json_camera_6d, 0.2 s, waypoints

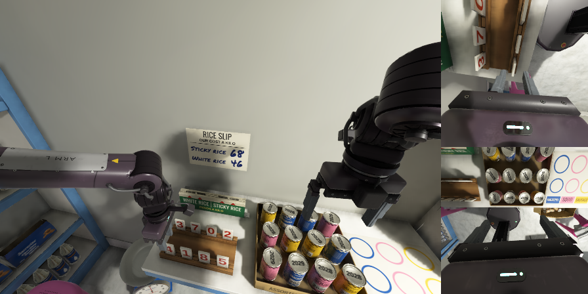R 241 143 350, 0 85 52, 99 6 -10, 110. L -169 287 527, 0 85 52, -12 51 -85, 36. Base. Camera 622, 0 -85 -52
{"right": {"position": [0.241, 0.143, 0.350], "rotation": [0.116, -0.517, 0.848, 0.993, 0.060, -0.099], "gripper": 0.110}, "left": {"position": [-0.169, 0.287, 0.527], "rotation": [0.993, 0.065, -0.102, -0.121, 0.515, -0.849], "gripper": 0.036}, "base": [0.000, 0.000, 0.000]}

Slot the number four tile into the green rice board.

{"right": {"position": [0.241, 0.143, 0.350], "rotation": [0.116, -0.518, 0.847, 0.993, 0.060, -0.099], "gripper": 0.110}, "left": {"position": [-0.169, 0.309, 0.541], "rotation": [0.978, 0.110, -0.176, -0.207, 0.507, -0.837], "gripper": 0.036}, "base": [0.000, 0.000, 0.000]}
